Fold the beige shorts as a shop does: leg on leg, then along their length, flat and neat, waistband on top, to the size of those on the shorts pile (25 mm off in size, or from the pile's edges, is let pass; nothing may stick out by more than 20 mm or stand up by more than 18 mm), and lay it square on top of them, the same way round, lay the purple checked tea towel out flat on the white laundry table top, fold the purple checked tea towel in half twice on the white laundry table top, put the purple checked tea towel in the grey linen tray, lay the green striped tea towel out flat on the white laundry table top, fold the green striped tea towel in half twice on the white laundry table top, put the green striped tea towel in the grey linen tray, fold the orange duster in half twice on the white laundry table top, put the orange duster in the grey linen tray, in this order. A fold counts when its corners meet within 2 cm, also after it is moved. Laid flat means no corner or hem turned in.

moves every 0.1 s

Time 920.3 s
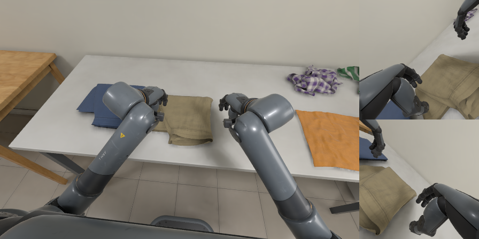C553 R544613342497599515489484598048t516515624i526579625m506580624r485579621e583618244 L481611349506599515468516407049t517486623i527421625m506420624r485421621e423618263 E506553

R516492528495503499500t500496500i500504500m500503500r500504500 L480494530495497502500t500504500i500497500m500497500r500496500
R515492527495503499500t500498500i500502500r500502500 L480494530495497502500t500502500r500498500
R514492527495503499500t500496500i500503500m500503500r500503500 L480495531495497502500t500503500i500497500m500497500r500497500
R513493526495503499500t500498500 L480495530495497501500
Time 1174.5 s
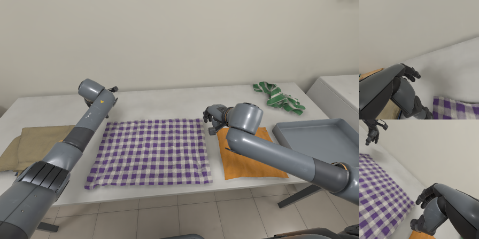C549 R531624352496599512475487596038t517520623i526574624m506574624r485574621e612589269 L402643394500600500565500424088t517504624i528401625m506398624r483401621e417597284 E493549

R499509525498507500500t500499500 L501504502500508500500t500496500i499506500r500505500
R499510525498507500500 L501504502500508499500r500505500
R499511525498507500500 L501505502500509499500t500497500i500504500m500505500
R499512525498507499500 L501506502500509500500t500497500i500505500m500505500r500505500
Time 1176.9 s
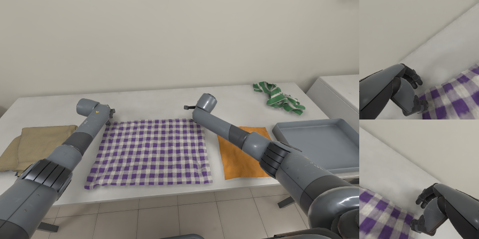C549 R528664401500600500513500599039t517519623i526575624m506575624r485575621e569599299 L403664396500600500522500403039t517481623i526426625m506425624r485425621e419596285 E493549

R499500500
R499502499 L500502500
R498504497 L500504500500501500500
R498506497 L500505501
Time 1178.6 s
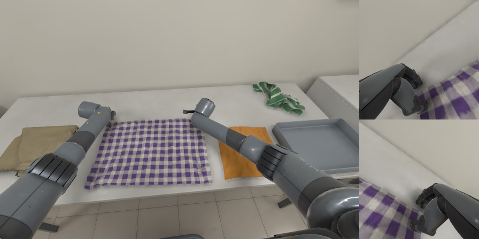C549 R527669400500600500513500599039t516519623i526575624m506575624r485575621e567600299 L403668397500600501521501402039t517481623i526426624m506425624r485425621e422595289 E493549

L500505500
hold
R500506500 Li500499501
Rt501499500 Lt500500501
hold
R500505500
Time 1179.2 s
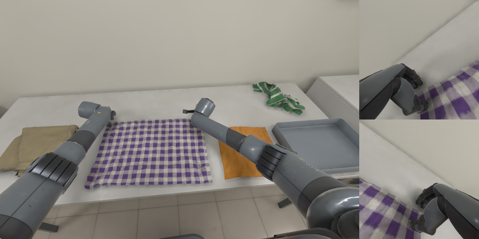C549 R527669400500600500513500599039t516519623i526575624m506575624r485575621e567600299 L403668397500600501521501402039t517481624i526426625m506425624r485425621e422594289 E493549

Li500498500
Rt502498501
R500505500
Lt500501500i500498500
R500506500
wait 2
R500506500499500500500
R500505500498500500500 L500505500499500500500t500501499
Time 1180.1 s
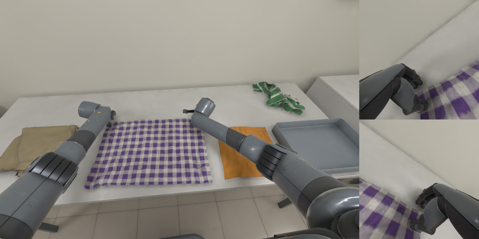C549 R527669400500600499512501599039t517519624i526575624m506575624r485575621e567600299 L403668397500600500521500402039t517481624i526425625m506425624r485425621e422594289 E493549

L500505500498500500500
R499505500
Rt501498500
hold
Rt501497500
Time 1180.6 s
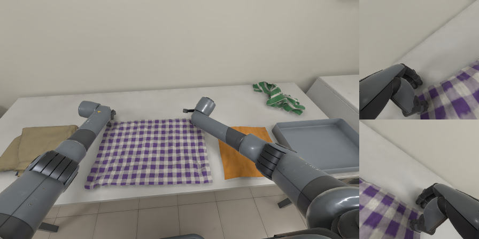C549 R527669400500600498512502599039t517519624i526575624m506575624r485575621e567600300 L403668397500600500521500402040t517482623i526426624m506425624r485425621e423594290 E493549

Lt500500501
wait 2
Rt500498500 Lt500499500i500498501
L500506499
Rt499500500i500501500r500497500 Lt500498499i500499500r500505500
Rt500505499i500498500m500499500r500495500 L500505499t501493499i500502500m500502500r501506500
Rt500512498i500495499m500497499 Lt501490498i500505499m500503499
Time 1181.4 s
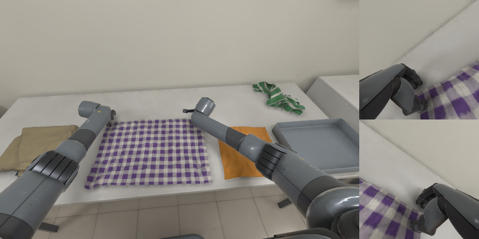C549 R527669400500600499512501599038t517520623i526575624m506575624r485572621e567600300 L403668397500600500521500402035t517478623i526426625m506426624r485429621e423594290 E493549

R500505500t501518497i499491499m500495499 Lt501488498i499507499m500504499
Rt501515497m500495499r500498500 L500506498r500502500
Rt501509499i500494500m500496500r500497500 Lt499507502i500499501m500500501r500497500
R500505499t500497501i500499500r500496500 Lt499507502i500498501m500498501r500499500
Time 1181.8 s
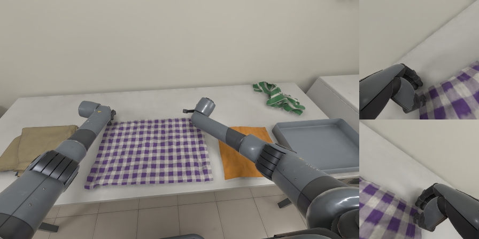C549 R527669400500600499512501599016t518536621i525568624m506569623r485569621e567600299 L403668397500600500521500402027t517472623i526430624m506428624r485430621e423594290 E493549

Rt499488503i500503501m500501501r500501500 Lt499502501i500500501m500500501r500502500
Rt499491503r500499500 Lt501492499i500504500m500503500r500504500
R500506499t500498501i500500501m500501501r500498500 Lt501486497i499507499m500505499r500504500
Rt500504500i500497500m500499500 Lt501487497i499508498m500505499r500503500
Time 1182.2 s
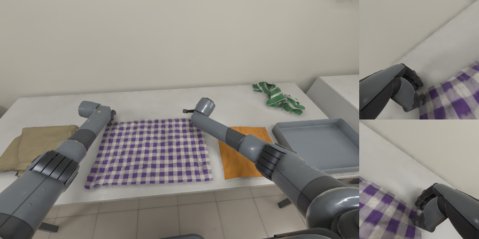C549 R527669401500600499512501599023t517530623i526569624m506570624r486567621e567600300 L403668397500600500521500402017t518466622i525433624m506431624r486433621e423594290 E493549

Rm500498500 Lt499506501i500501500m500502500r500499500
R501506499t501509498i500494499m500497499r500498500 Lt499509503m500500501r500501500
Rt501510497i499493498m500496499 Lt499505502i500499501r500503500
Rt500505499i500496500r500498500 Lt500496499i500501500m500501500
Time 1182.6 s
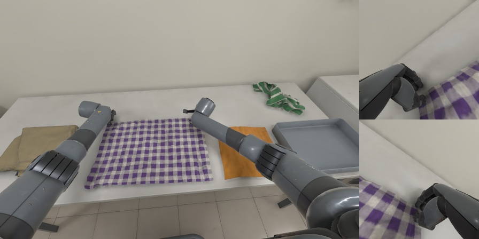C549 R527670400500600499512501599010t518539621i525564623m506566623r486564621e567600299 L403668397500600499521500402019t517469623i525435624m506432624r486435621e423594290 E493549

Rt499500500m500499500r500498500 L499506499t501494499i500502500r500503500
Rt500502500i500498500m500498500 Lt501491497i500505499m500503499r500502500
Rt501505498i500496499m500497500r500498500 Lt501491497i500505499m500503499
R500501501500500500500t501505499i500497499 L500501501500500500500i500505499m500503499r500501500
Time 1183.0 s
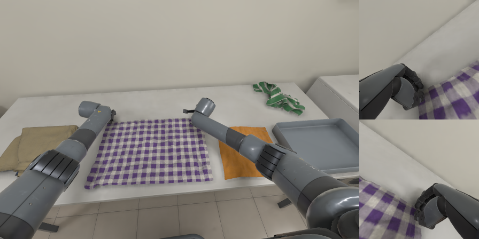C549 R527670400500600499512501599004t518542620i525561623m506564623r486562621e567600299 L403668397500600500521500402006t518459620i525439623m506435623r486438621e423593290 E493549

Ri500497500r500498500 Lt500496499r500501500
Rt500502500i500498500m500499500 Li500502500r500501500
Ri500498500m500499500r500498500 Lm500501500r500501500
Rt500503499i500497499m500498500r500498500 Li500502500m500502500r500499500
Ri500497500 Lt499512504i500495502m500498502
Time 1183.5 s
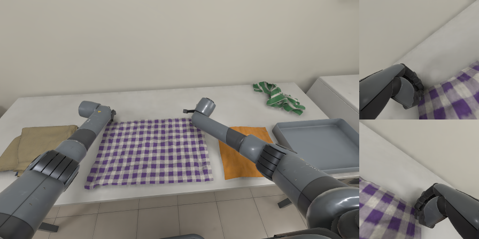C549 R527669400500600500512501599001t518543620i525560623m506562623r486560621e567600299 L403668397500600500521500402001t518457620i525441623m506437623r486439621e423593290 E493549

R499497501t500499501i500499500m500499500 L500497499t499511504
R497492503t499497502i500501501m500500501r500499500 L500492496t499512503m500499501r500498500
R497491504t499496502 L500492495500499500500i500497500r500498500
Rt499493502i500503501m500502501r500502500 Li500499500
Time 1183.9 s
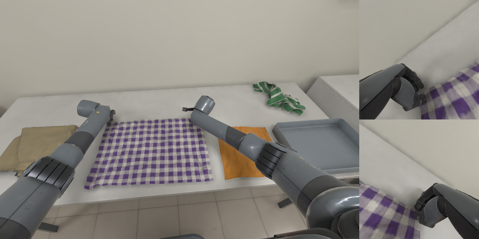C549 R526667401500600499512501599003t517541622i525560624m506562624r486559621e567599299 L403666396500600500522500402017t517469623i525436625m506435625r486436621e420596286 E493549

Rt499490502i500504501m500502501r500505500
Rt500490501m500503500r499506500 L500500500
Rt500493501i500503500
Rm500501500
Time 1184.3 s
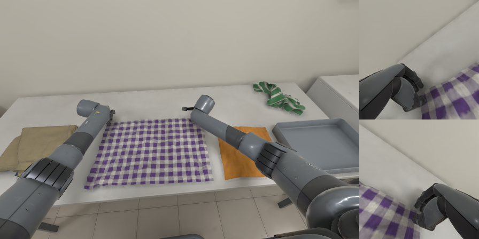C549 R526667401500600499512501599017t517531623i525563625m506564624r486564621e567599299 L403666396500600500522500402018t517470623i525436625m506436625r486436621e419596286 E493549

Ri500501500
Rt500499500 Lt500501500m500499500r500499500
Rt500498500i500502500m500502500r500502500 Lt500503500i500498500m500498500r500498500
Ri500502500
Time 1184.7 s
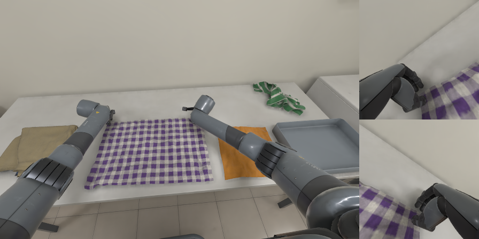C549 R526667401500600499512501599020t517528624i525565624m506565625r486566621e567599300 L403666396500600500522500402020t516472623i525435625m506435625r486434621e420596286 E493549

hold
Lm500499500r500499500
Rt500497500i500502500m500502500r500502500 Lt500502500i500498500m500497500r500497500
hold
Rt500498500i500502500 Li500498500m500498500r500498500
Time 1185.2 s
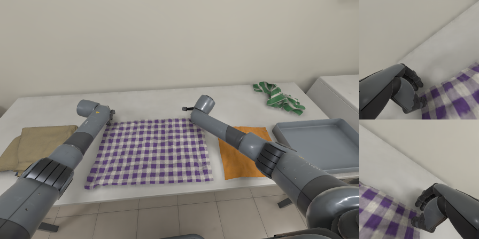C549 R526667401500600499512501599025t517526624i525567624m506568625r486568621e567599300 L403666396500600500522500402025t516474623i525433625m506432625r486432621e420596286 E493549

hold
Rt500498500i500503500m500503500r500503500 Lt500503500i500497500m500498500r500498500
hold
Rm500502500r500502500
Ri500500501
Rt500497500i500502500m500502500r500502500 Lt501502500i500498500m500498500r500498500
hold
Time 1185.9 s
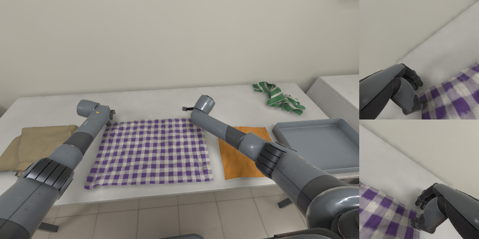C549 R526667401500600499512501599031t516523624i526571625m506571625r485571621e567599300 L403666396500600500522500402032t516477623i526429625m506429625r485429621e420596286 E493549

Lm500498500r500498500
Rt501500500m500500499r500499500
Rt500498500i500502500m500502500r500502500 Lt500502500i500498500m500498500r500498500
hold
Rt500498500
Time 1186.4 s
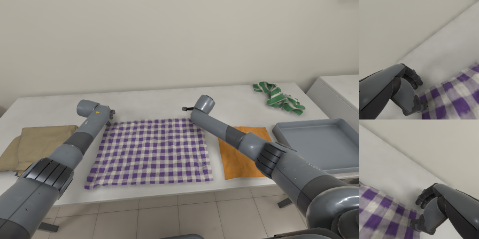C549 R526667401500600499512501599037t517520624i526574625m506574625r485574621e567599300 L403666396500600500522500402037t517480623i526426625m506426625r485426621e420596286 E493549

L500501500
R500501500t500499500i500501500 Lt500501500m500499500r500499500
R500503500 L501502500
L501502500
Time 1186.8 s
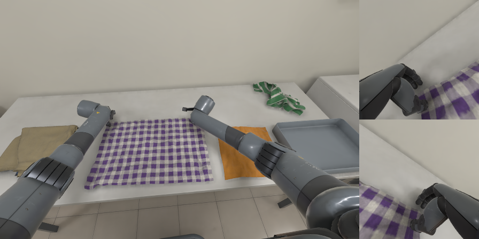C549 R526668401500600499512501599039t517519624i526575625m506574625r485575621e566599300 L403666396500600500522500402038t517480623i526426625m506425625r485425621e420596286 E493549

R500501499 L500501500
hold
R500500500
hold
hold
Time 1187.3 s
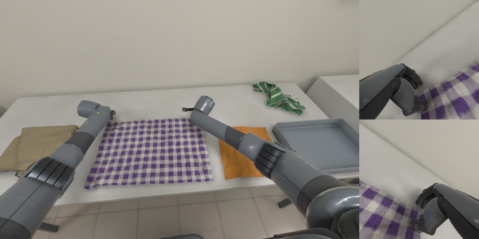C549 R526668401500600499512501599039t517519624i526575625m506574625r485575621e566599299 L403667396500600500522500402039t517481623i526426625m506425625r485425621e420596286 E493549

R500501500 L500501500
R500502500 L500502500
R500503500 L500503500
R501503499 L500503500
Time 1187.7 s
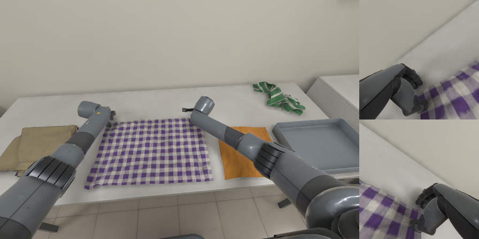C549 R526669401500600499512501599039t517519624i526575625m506574625r485575621e566600300 L403668396500600500522500402039t517481623i526426625m506425625r485425621e421596287 E493549

R501504499 L500503500
R500504500 L500503499
R500505500 L500504499i500499500
hold
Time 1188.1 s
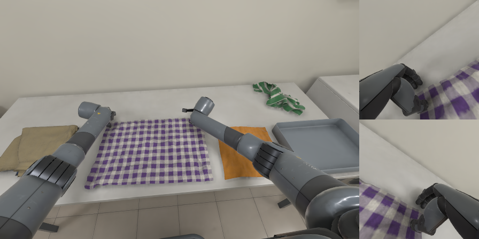C549 R526669402500600499512501599039t517519623i526575625m506574625r485575621e565600300 L403668396500600500522500402039t517481623i526425624m506425625r485425621e421596288 E493549

hold
L500504500
Rm500501500 L500505500
Lt500501501
hold
R500506500
hold
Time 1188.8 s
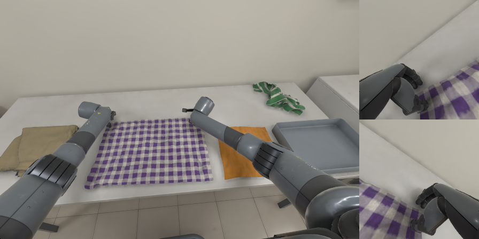C549 R526669402500600499512501599039t517519623i526575625m506575625r485575621e565600300 L403668397500600500522500402039t517481624i526426625m506425625r485425621e421595288 E493549

hold
Rr500498500 Lt500499500r500503500
Rt501505500i500498500m500499500r500495500 Lt500495499i500502500m500502500r501506500
R501505500t501510498i500494499m500497499 L500505500500500500500t500491498i500504499m500503499
Rt502518497i499490499m500495499 Lt501485497i499508499m500504499
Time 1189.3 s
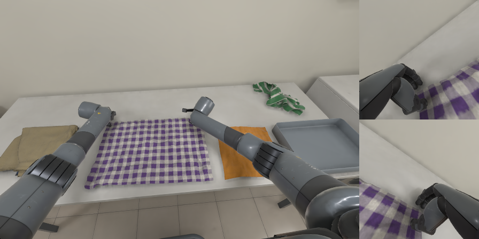C549 R526669402500600499512501599032t517523623i526571624m506573624r485570621e565600300 L403668397500600501522501402032t517475623i526427624m506427624r485430621e422595288 E493549

Rt502525493i499487497m500492498r500497500 L500505499t502481495i499511498m500506498r500502500
Ri499489498m500493499r500497500 L500505499t502482495i499511498m500506499r500502500
R500500500t501513496i499491498m500493499r500495500 L500501501500500500500i499509498m500506499r500503500
Ri500494499m500495500r500495500 Li499507499m500505500r500504500
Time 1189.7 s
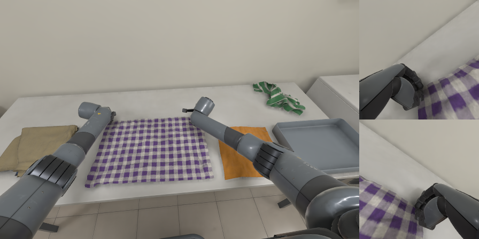C549 R526669402500600499512501599001t519545617i525560622m506565623r486566621e565600300 L403668396500600501522501402004t519456618i525439622m506434623r486433621e422595287 E493549

Rt500504500i500494499m500495500r500495500 Lt500496500i500505500m500504500r500504500
Rt500505499i499494498m500495499r500495500 Lt500497500i500504500m500504500r500504500
R500501500i499494498 Lt500496500i500504500m500504500r500504500
Rt500502500i500496500m500497500r500496500 Lt498521506i501489503m500494502r499494500
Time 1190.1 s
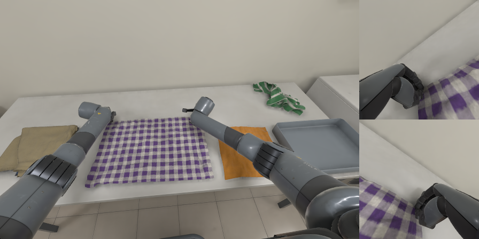C549 R526669402500600499512501599000t518545618i525557622m506561622r486561621e565600300 L403668397500600501522501402000t519454618i525442623m506439623r486438621e422595288 E493549

Rt500495502i500501501m500500501 L500500500i501489502
Rt499488504i500505502m500502501r500497500 Li501488502
Rt499488504m500501501r500497500 Lt499510501m500497500r500498500
Ri500504502m500501501r500498500 Lt500507500i500498500
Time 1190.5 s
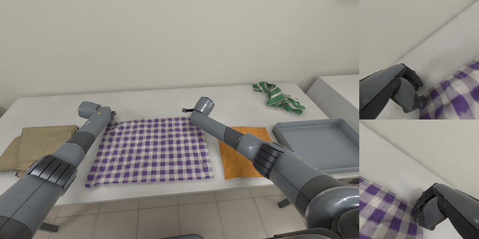C549 R526669402500600500512501599010t517535622i525560623m506562624r487557621e565600300 L403668397500600501522501402027t517474623i526430625m506431625r485430621e421595288 E493549

Lt500506500
Lt500505500i500501500
hold
Lt500503501
Lt500503501i500501500r500501500
R500501500r500501500 L500501500t500496500i500503500m500503500r500503500
